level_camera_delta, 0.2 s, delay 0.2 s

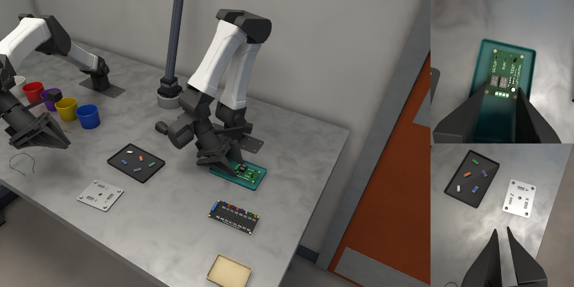R -394 574 652, 52 84 -15, 2 -18 -98, 16. L 70 681 668, 46 85 -25, -48 1 -88, 49. Camera 1549, 0 66 75, 100 -1 0

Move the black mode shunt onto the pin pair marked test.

R500500500500500500500 L500500501500500500515
